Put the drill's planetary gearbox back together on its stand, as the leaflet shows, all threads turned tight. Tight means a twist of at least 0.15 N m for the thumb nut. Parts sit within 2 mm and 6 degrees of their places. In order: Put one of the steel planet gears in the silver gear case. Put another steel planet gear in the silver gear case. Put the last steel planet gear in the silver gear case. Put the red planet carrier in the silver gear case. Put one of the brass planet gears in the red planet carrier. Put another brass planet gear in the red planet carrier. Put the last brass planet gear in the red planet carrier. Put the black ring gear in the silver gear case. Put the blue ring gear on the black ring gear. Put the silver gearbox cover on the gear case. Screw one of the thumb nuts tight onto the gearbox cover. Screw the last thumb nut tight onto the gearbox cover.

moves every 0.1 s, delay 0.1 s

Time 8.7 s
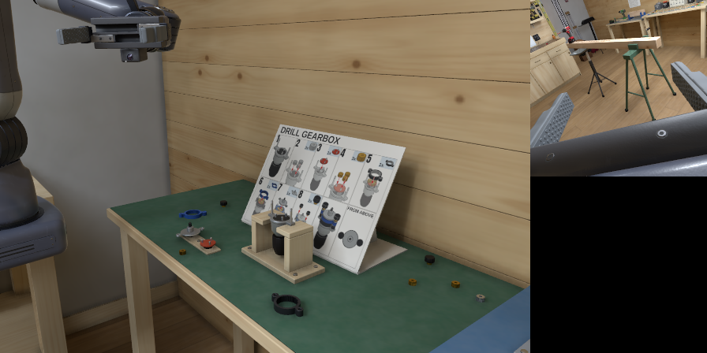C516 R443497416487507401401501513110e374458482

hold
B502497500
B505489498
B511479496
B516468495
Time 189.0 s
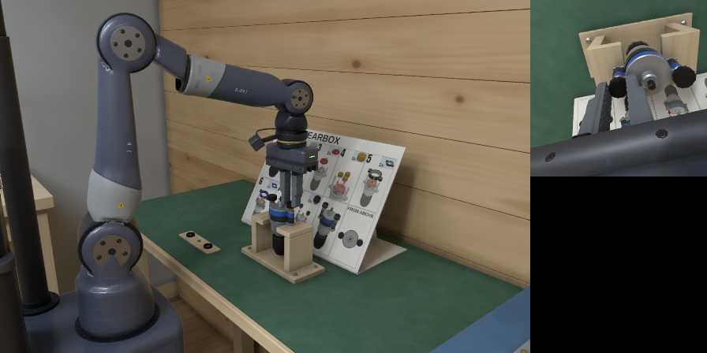C516 R513585488500600500445500584019e439500459

R502500501500558499500
R502500501500557499500
R502500501500556499500
R502500501500557499500
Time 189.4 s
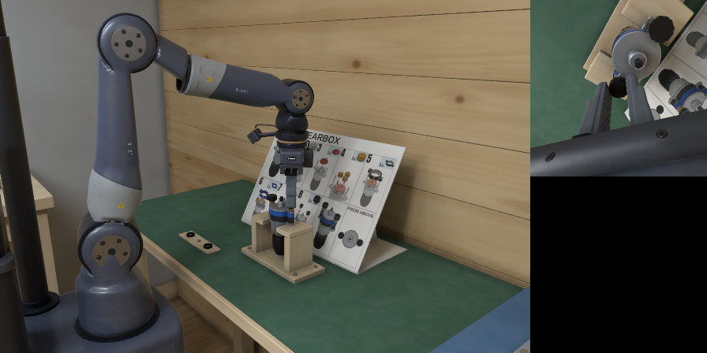C516 R513585488499600500516500599019e439500459

R502500501500557499500
R502500500500556499500
R502500500500557499500
R502500500500557500500
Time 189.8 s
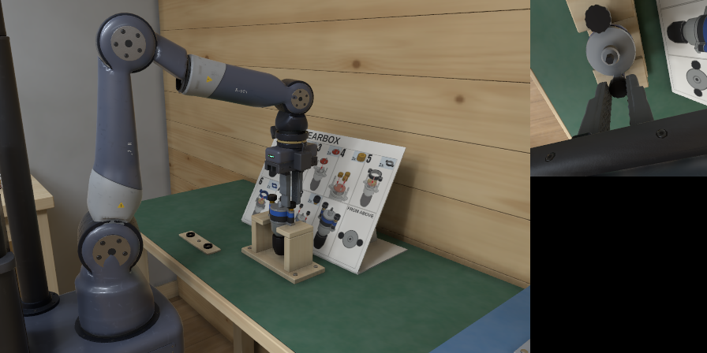C516 R513585489500600500589500545019e439500459

R501500500500556500500
R501500500500558500500
R501500500500557500500
R501499500500556500500
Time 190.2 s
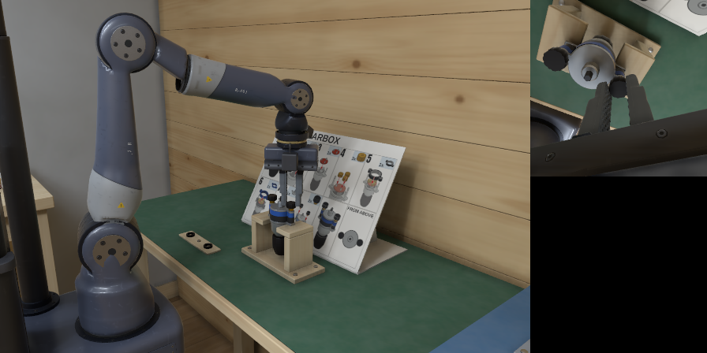C516 R513585489500600500593500463019e439500459

R501499500500552500500
R501499500500533500500
R500499500500513500500
hold
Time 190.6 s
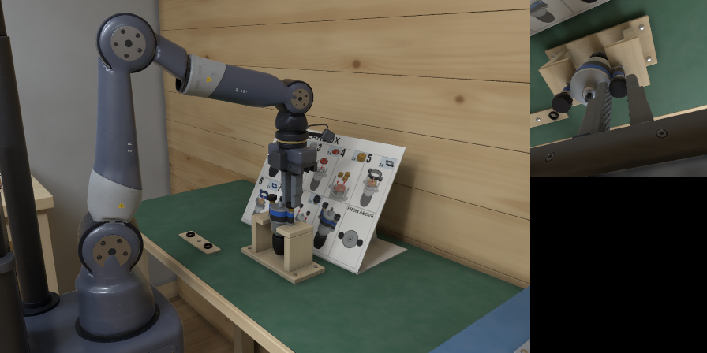C516 R513585489500600500556500417019e439500459

hold
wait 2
R500499500500499500510
R500499499500495500507
R500500499500476500500
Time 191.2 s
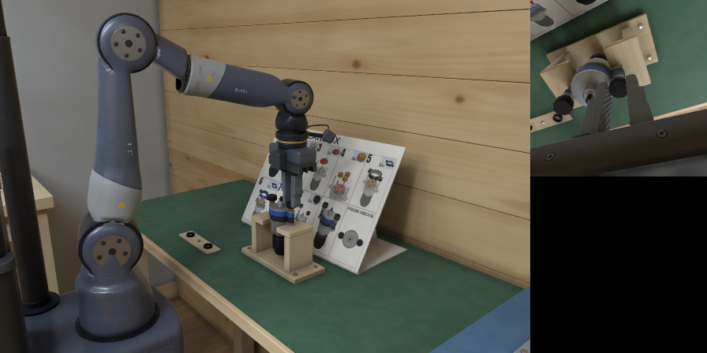C516 R513585489500600500556500417027e439500459

R499500499500456500500
R499500500500446500500
R500500500500445500500
R500500499500444500500
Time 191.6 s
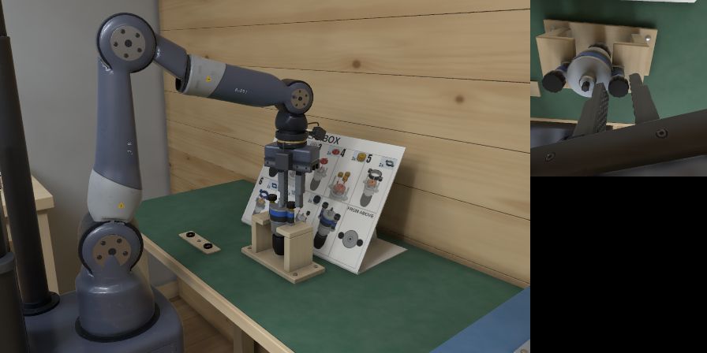C516 R513585489500600500595500468026e439500459

R500499499500445500500
R500499499500444500500
R500500500500444500500
R500500500500444500500
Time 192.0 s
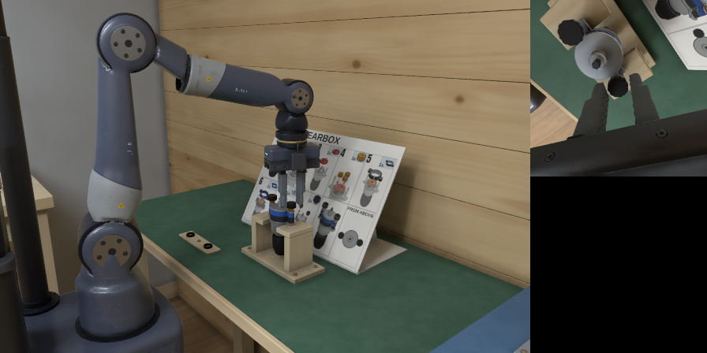C516 R513585488500600500587500548026e439500459

R499500500500444500500
R500500499500445500500
R500500499500444500500
R500499500500444500500
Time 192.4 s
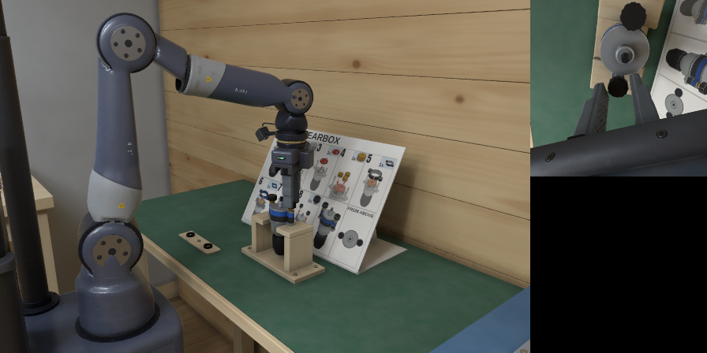C516 R513585488500600500522500598026e439500459

R500499500500445500500
R500500500500445500500
R500500499500445500500
R499500499500445500500
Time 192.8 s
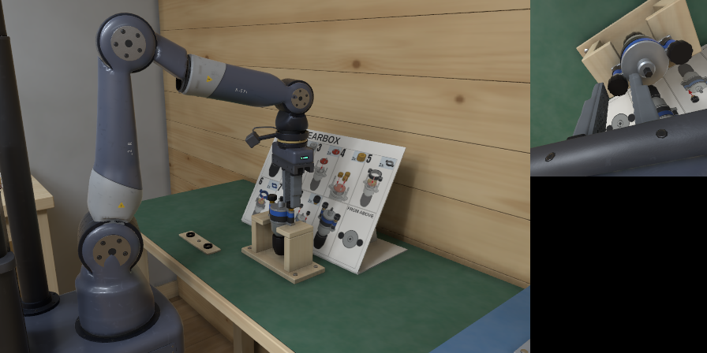C516 R513585489500600500442500581026e439500459

R499500499500445500500
R500500500500445500500
R500499500500444500500
R500499500500444500500
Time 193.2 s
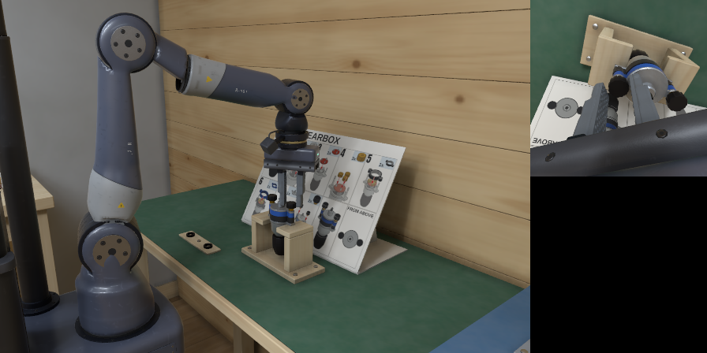C516 R513585488500600500401500512026e439500459

R500500499500444500500
R500500499500444500500
R500500500500445499500
R500500500500445499500
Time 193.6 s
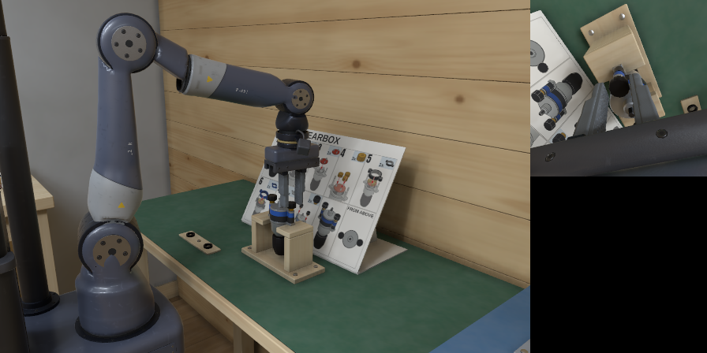C516 R513585488500600500425500434026e439500459

R500499500500444500500
R500499499500444500500
R500500499500452500474
R500500500500491500500
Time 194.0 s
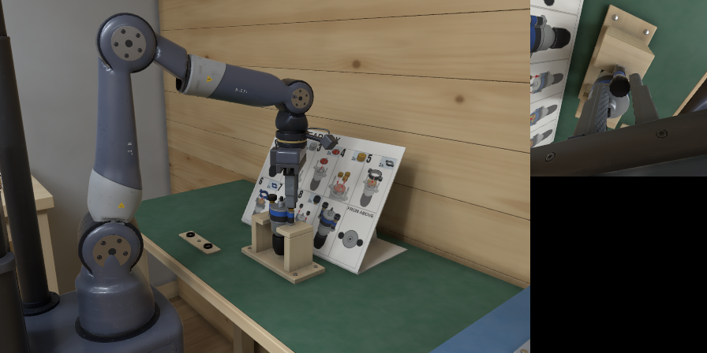C516 R513585489500600500488500401026e439500459

R500500500500532500500
R500500500500552500500
R500500500500556500500
R500500500500556500500
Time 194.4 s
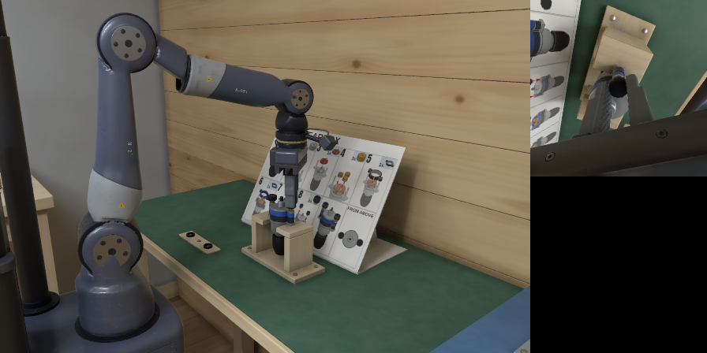C516 R513585488500600500454500411019e439500459

R500499500500557500500
R500499500500556500500
R500499500500555500500
R500499501500555500500
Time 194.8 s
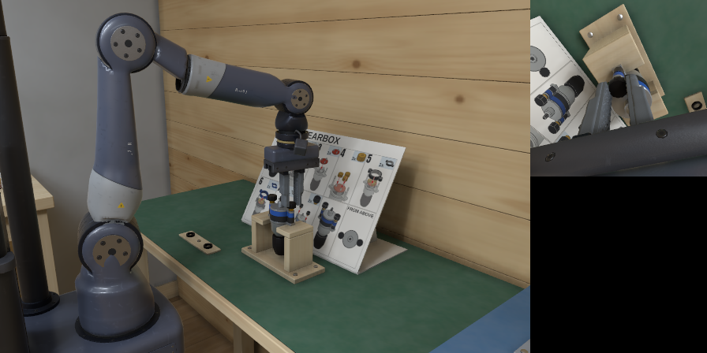C516 R513585488500600500403500475019e439500459

R500499501500556500500
R501499501500556500500
R501499500500554500500
R501499500501555500500
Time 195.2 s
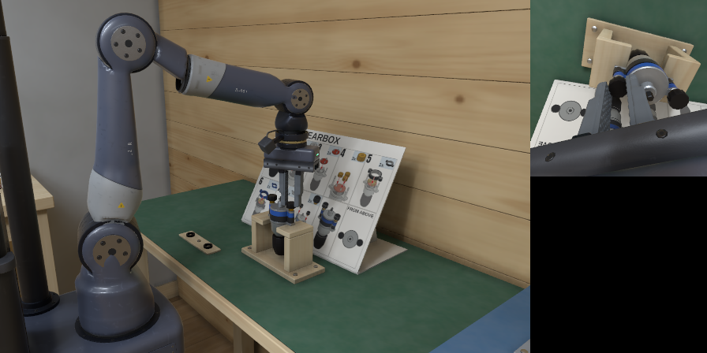C516 R513585488500600499417500556019e439500459

R501499500501556499500
R501499500500555500500
R501499500500556500500
R501499500500555499500
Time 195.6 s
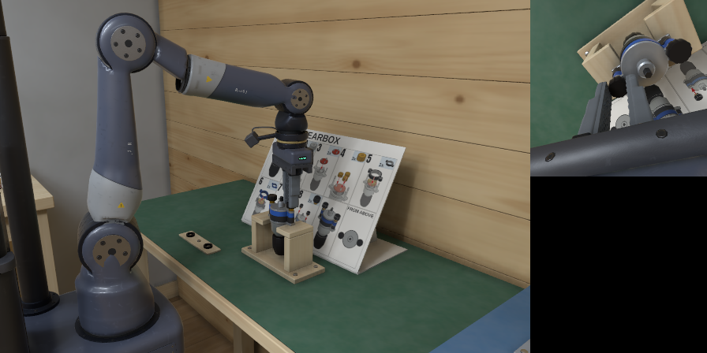C516 R513585488499600500486500599019e439500459

R501499500500555499500
R501499500500556499500
R501499500500557500500
R501499500500555500500
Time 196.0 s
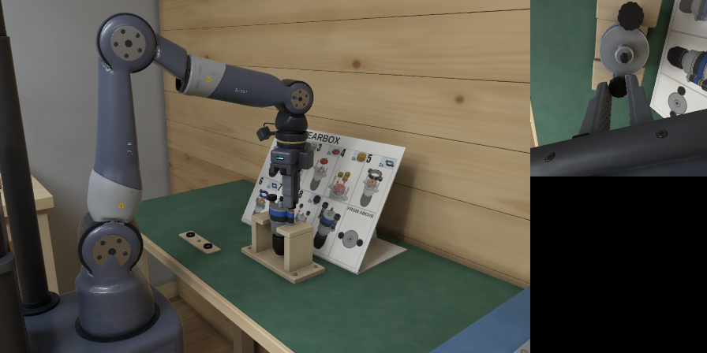C516 R513586488500600500564500577019e439500459

R501499500500555500500
R501499500500556500500
R501499499500557500500
R501499499500556500500
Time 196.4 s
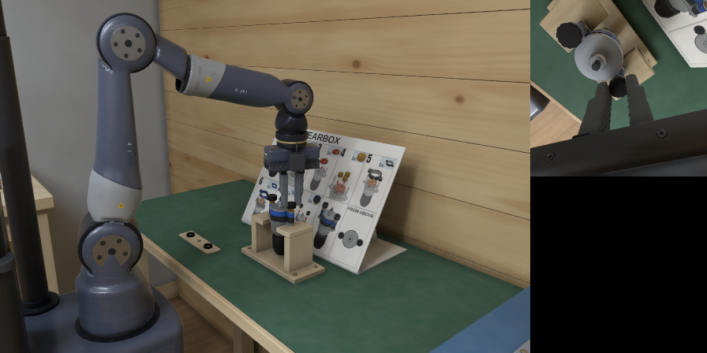C516 R513586489500600500600500504019e439500459

R501499499500555500500
R500499499500555500500
R500499499500552500500
R500499499500533500500
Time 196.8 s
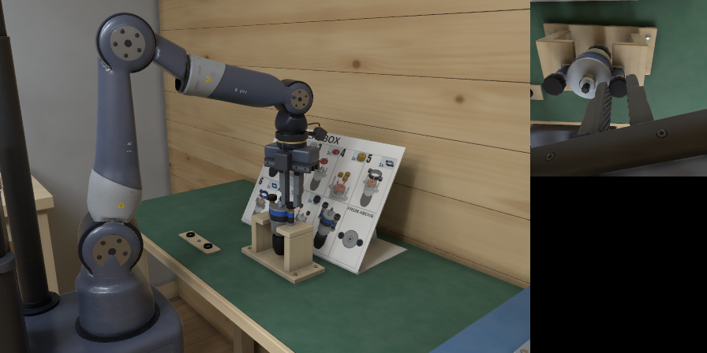C516 R513586489500600500577500437019e439500459

R500499499500512500500
hold
hold
R500499499500500500510
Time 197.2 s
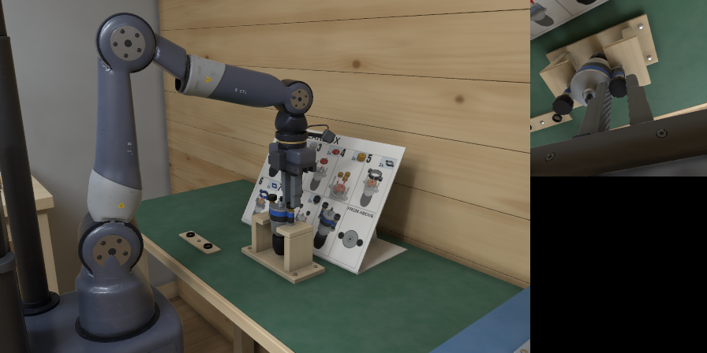C516 R513586489500600500555500417019e439500459

R500499499500496500507
R500499500500476500500
R500500500500456500500
R500500500500446500500
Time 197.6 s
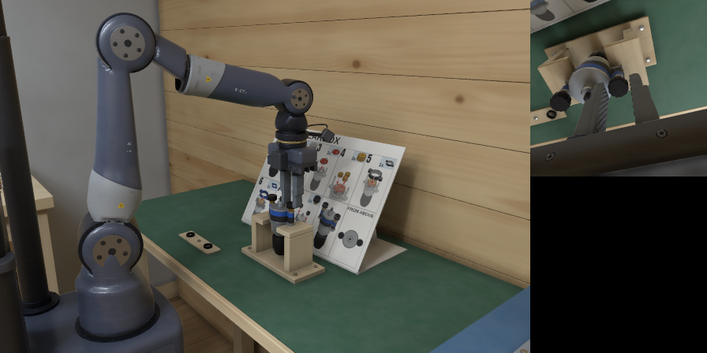C516 R513585488500600500574500433026e439500459

R500500500500445500500
R500500500500445500500
R499500499500444500500
R499499499500445500500
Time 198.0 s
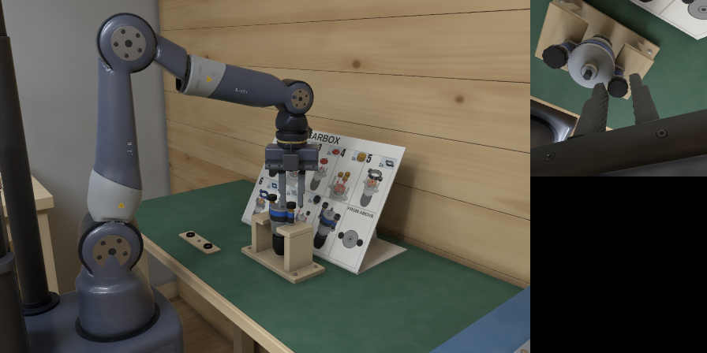C516 R513585489500600500600500509026e439500459

R500499500500445500500
R500500500500445500500
R500500499500445500500
R500499499500445500500
